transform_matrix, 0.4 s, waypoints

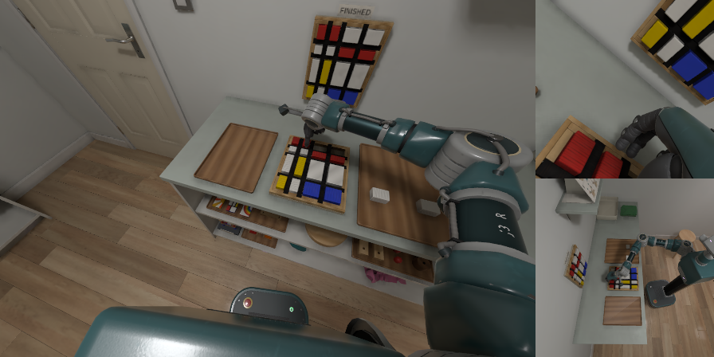R 681 -87 62, 1 -2 -100, 98 -20 2, 45, tips 15 16 124, 24 76 125, 7 76 125, -10 42 59, -22 41 54. Base. Camera 127 7 547, 58 7 -81, 12 -99 0
matrix: 0.197 0.980 0.013 0.681 0.980 -0.197 -0.023 -0.087 -0.020 0.018 -1.000 0.062; gripper: 0.045; thumb: 0.015 0.016 0.124; index: 0.024 0.076 0.125; middle: 0.007 0.076 0.125; ring: -0.010 0.042 0.059; little: -0.022 0.041 0.054
base: 0.000 0.000 0.000

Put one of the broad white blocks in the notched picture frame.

matrix: 0.199 0.980 0.007 0.587 0.980 -0.199 -0.014 -0.198 -0.013 0.009 -1.000 0.069; thumb: 0.016 0.017 0.124; index: 0.024 0.077 0.125; ring: -0.010 0.041 0.065; little: -0.021 0.040 0.059
